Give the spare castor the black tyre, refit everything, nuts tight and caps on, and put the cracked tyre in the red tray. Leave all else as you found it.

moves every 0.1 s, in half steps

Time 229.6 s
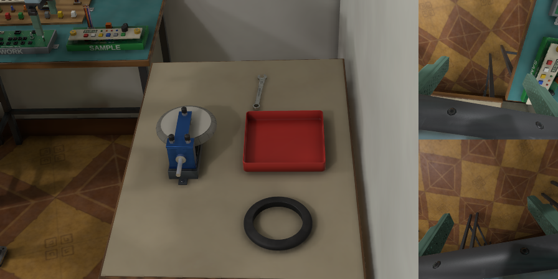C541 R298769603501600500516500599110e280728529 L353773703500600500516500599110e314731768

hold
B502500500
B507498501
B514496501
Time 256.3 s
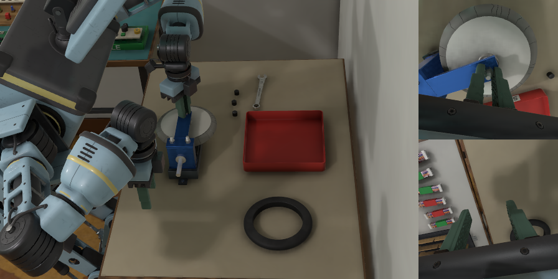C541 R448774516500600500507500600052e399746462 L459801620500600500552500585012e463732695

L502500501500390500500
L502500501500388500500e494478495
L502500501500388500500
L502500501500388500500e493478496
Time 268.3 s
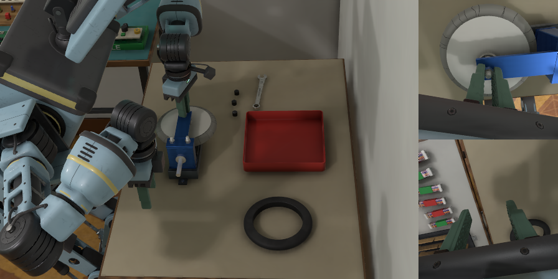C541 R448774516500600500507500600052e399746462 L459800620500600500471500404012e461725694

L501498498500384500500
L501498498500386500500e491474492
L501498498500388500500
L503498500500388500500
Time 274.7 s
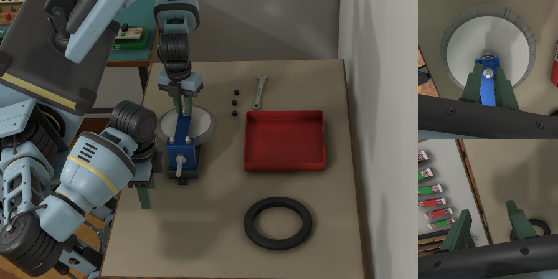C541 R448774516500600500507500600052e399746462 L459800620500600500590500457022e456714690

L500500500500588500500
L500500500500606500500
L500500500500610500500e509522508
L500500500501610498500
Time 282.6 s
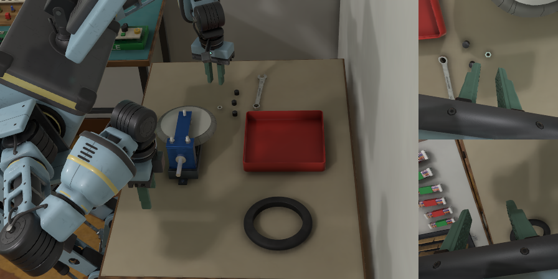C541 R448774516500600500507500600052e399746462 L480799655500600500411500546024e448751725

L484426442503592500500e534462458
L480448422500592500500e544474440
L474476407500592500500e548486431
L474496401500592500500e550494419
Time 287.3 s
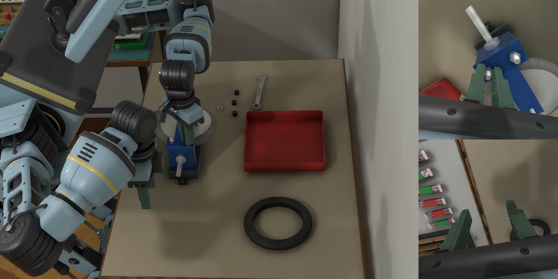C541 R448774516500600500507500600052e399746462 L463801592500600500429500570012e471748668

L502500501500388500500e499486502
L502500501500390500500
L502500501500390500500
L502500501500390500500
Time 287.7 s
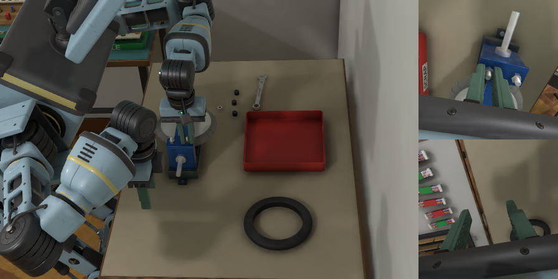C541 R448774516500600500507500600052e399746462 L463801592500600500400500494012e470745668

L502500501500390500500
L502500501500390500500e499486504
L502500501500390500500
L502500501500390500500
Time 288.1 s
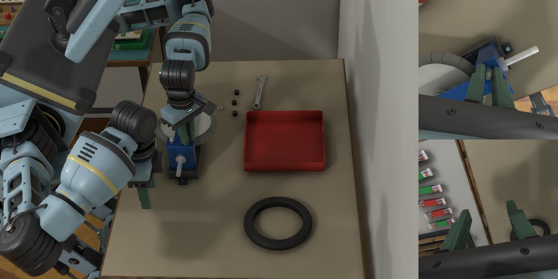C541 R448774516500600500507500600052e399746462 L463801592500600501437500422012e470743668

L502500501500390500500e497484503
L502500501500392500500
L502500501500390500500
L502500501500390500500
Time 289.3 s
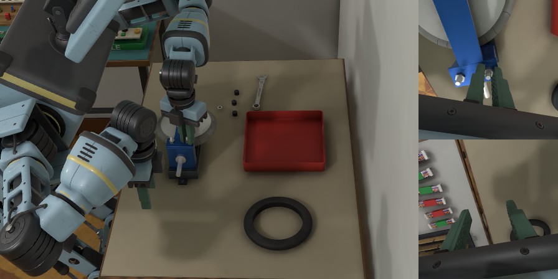C541 R448774516500600500507500600052e399746462 L463801592500600500587500450012e469736668

L502500501500598500500
L500500500500614500500
L500500500500614500500e503514500
L498500499500614500500
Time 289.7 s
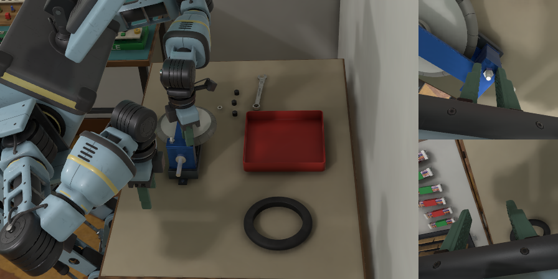C541 R448774516500600500507500600052e399746462 L463801592500600501525501403022e469739668

L498500499498614499500
L500500500498614499500
L500500500500614500500e502508501
L500500500500616500500
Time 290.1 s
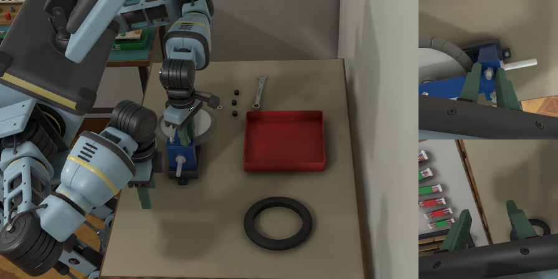C541 R448774516500600500507500600052e399746462 L463801592500600500443500418022e470742668

L500500500500616500500
L500500500500614500500
L500500500500614500500
L500500500501614498500
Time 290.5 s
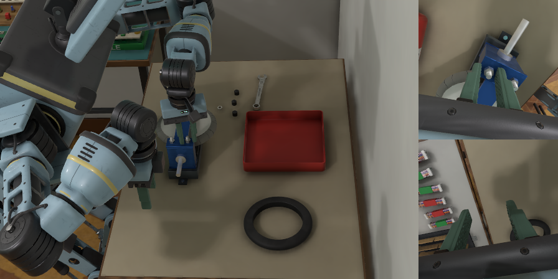C541 R448774516500600500507500600052e399746462 L463801592500600500400500492022e470746668

L500500500500614500500e501508498
Re496496499 L498500499500616500500
L500500500500616500500
L500500500500614500500
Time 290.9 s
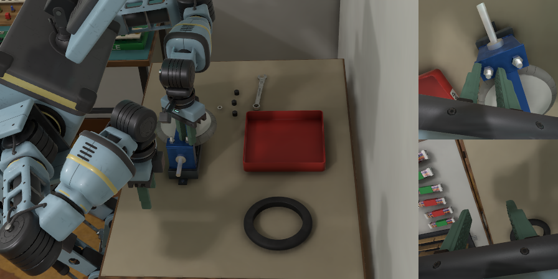C541 R448774516500600500507500600052e399745462 L463800592500600500430500571022e471747668

L500502500500614500500
L500500500500616500500
L500500500500614500500
L500500500500616500500e500502500
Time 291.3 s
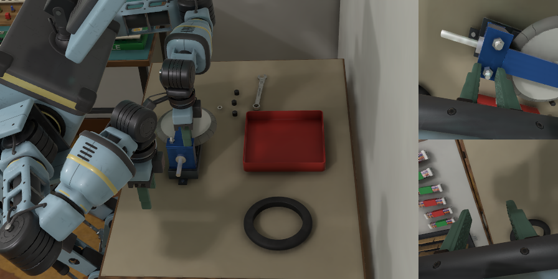C541 R448774516500600500507500600052e399745462 L463801592500600500509500600022e471750668

L500500500500614500500
L500500500500616500500
L500500500500600500478
L500500500501518498500
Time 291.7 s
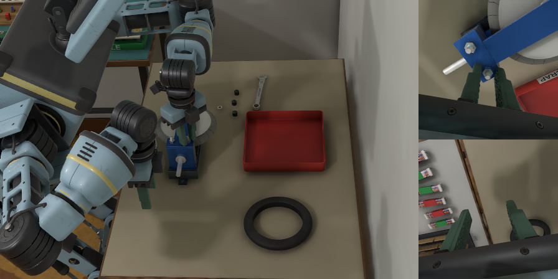C541 R448774516500600500507500600052e399745462 L463801592500600500579500561014e471751668

L500500500501432498500
L500500500500392500500e499486502
L500500500500384500500
L502500501500384500500
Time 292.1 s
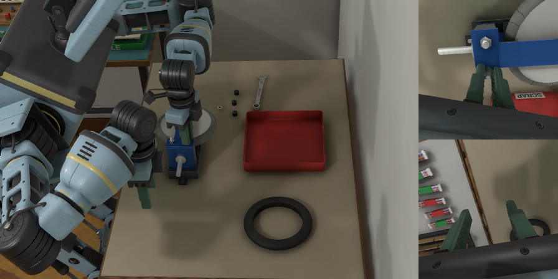C541 R448774516500600500507500600052e399744462 L463801592500600500524500597012e471749668

L502500501500384500500
L502500501500384500500
L502500501500386500500
L502500501500384500500e499484502
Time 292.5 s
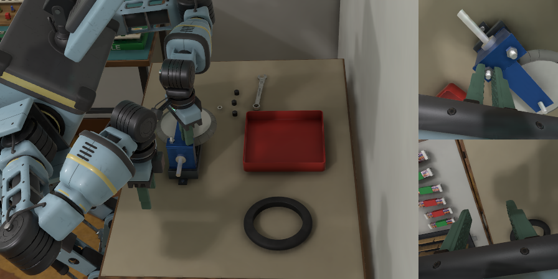C541 R448774516500600500507500600052e399745462 L463801592500600501441500581012e471748668

L502500501500384500500
L502500501500384500500
L502500501500384500500
L502500501500386500500
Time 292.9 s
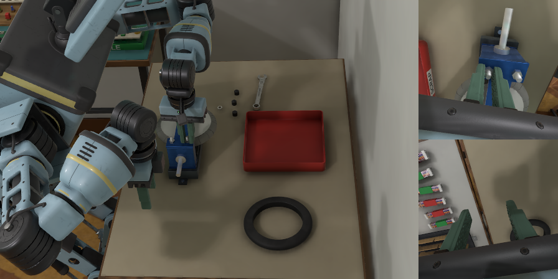C541 R448774516500600500507500600052e399745462 L463801592500600500400500506012e470746668

L502500501500384500500
L502500501500382500500e499482502
L502500501500384500500
L502500501501386498500
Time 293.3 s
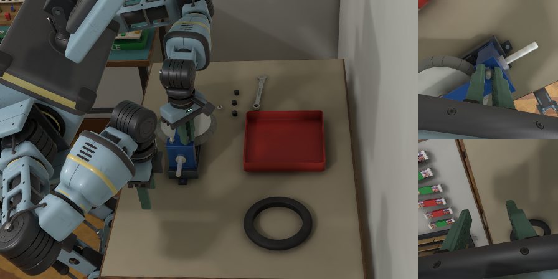C541 R448774516500600500507500600052e399745462 L463800592500600500432500427012e470743668

L502500501501386498500
L502500501500384500500
L502500501500384500500e496478499
L502500501500386500500
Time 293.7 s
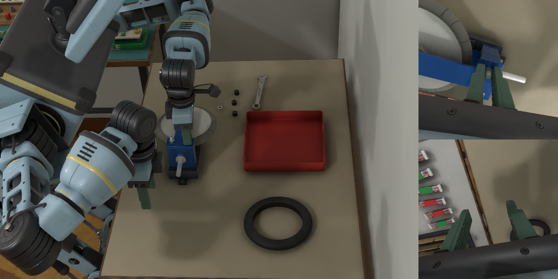C541 R448774516500600500507500600052e399745462 L463800592500600500513500401012e469740668

L502500501500386500500
L502500501500384500500
L502500501500392500500
L502500501500432500500
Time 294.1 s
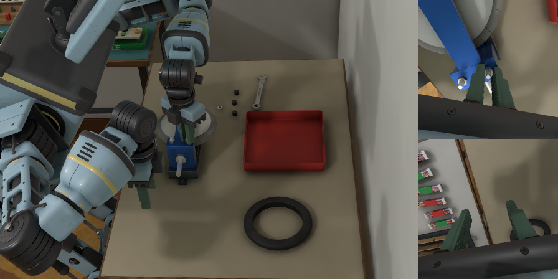C541 R448774516500600500507500600052e399745462 L463800592500600500583500444012e469736668

L502500501500476500500
hold
hold
L502500501501548498510
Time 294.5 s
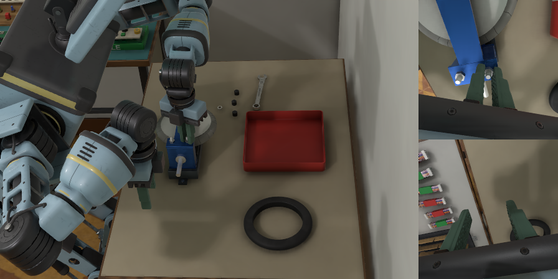C541 R448774516500600500507500600052e399745462 L463800592500600500588500453012e469736668

L502500501501598498500
L500500500500616500500e503512500
L500500500500616500500
L500500500500614500500
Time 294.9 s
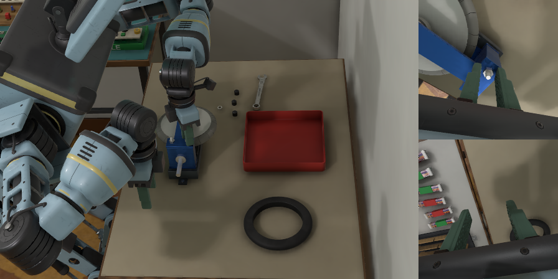C541 R448774516500600500507500600052e399745462 L463800592500600500528500404022e469739668

L498502499500614500500
L500500500500614500500
L500500500500614500500
L500500500500614500500
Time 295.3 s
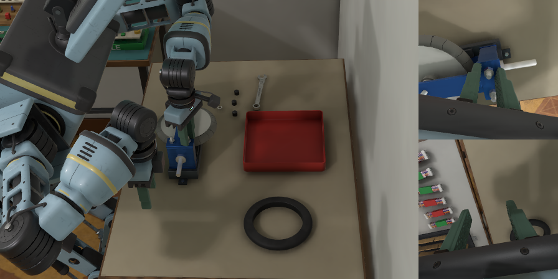C541 R448774516500600500507500600052e399745462 L463800592500600500444500417022e470743668

L500500500500614500500e501506498
L500500500500616500500
L498500499500614500500
L500500500500614500500
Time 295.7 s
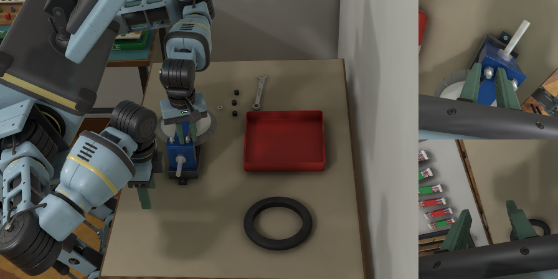C541 R448774516500600500507500600052e399745462 L463800592500600500401500489022e470745668

L500500500500616500500
L500500500500616500500e500504500
Re500500500 L500500500500614500500
L500500500500614500500
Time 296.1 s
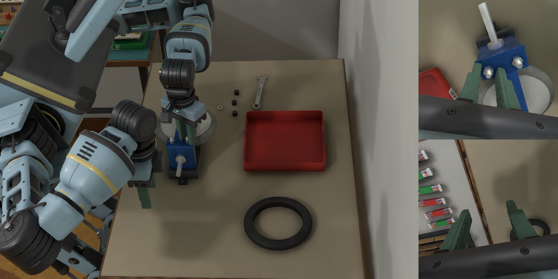C541 R448774516500600500507500600052e399745462 L463800592500600500427500569022e471747668

L500502500500616500500
L500498500500614500500
L500500500500614500500
L498500499500616500500e500500500
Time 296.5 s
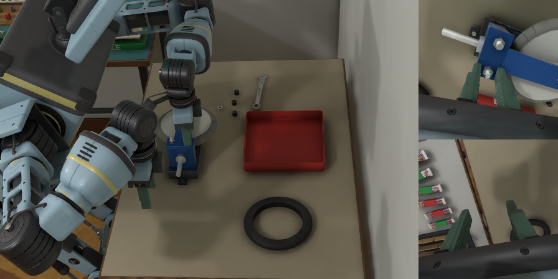C541 R448774516500600500507500600052e399745462 L463800592500600500506500600022e471750668

L500500500500616500500
L500500500500614500500
L500502500500598500478
L500500500500520500500
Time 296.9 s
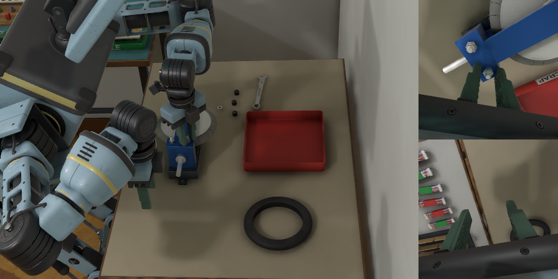C541 R448774516500600500507500600052e399745462 L463800592500600500578500563015e471751668

L500500500500432500500
L500500500500392500500
L500500500500386500500e499484502
L500500500500386500500
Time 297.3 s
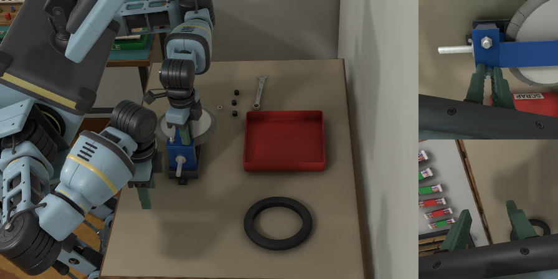C541 R448774516500600500507500600052e399745462 L463800592500600500523500597012e471750668

L500500500500384500500
L500500500500384500500
L500500500500384500500
L500500500500386500500
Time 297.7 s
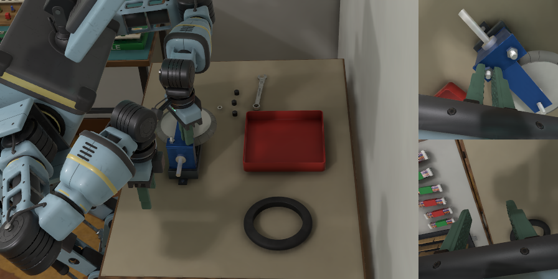C541 R448774516500600500507500600052e399745462 L463800592500600500439500579012e471748668

L500500500500386500500e499484502
L500500500500386500500
L500500500500386500500
L500500500500386500500
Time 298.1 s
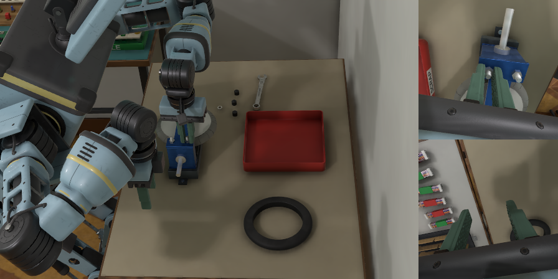C541 R448774516500600500507500600052e399745462 L463800592500600500400500505012e470745668

L500500500500384500500
L500500500500384500500
L502500501500384500500e497486503
L502500501500384500500
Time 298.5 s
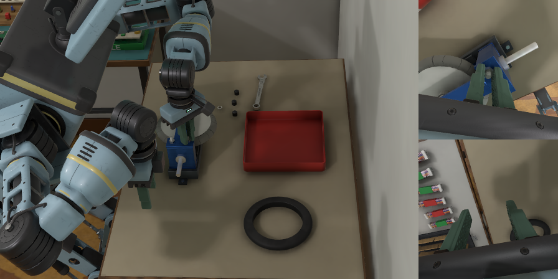C541 R448774516500600500507500600052e399745462 L463800592500600501432500427012e470743668

L502500501500384500500
L502500501500386500500
L502500501500384500500e496478499
L502500501500384500500
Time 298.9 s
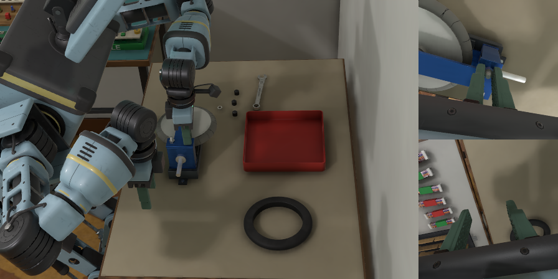C541 R448774516500600500507500600052e399745462 L463800592500600500513500401012e469740668

L502500501500386500500
L502500501500384500500
L502500501501392498500
L502500501500434500500
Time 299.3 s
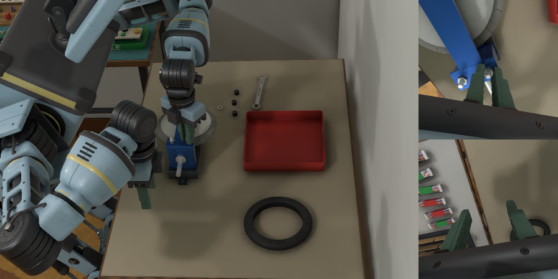C541 R448774516500600500507500600052e399745462 L463800592500600500583500444012e469736668

L502500501500478500500
hold
hold
L502500501501548498510
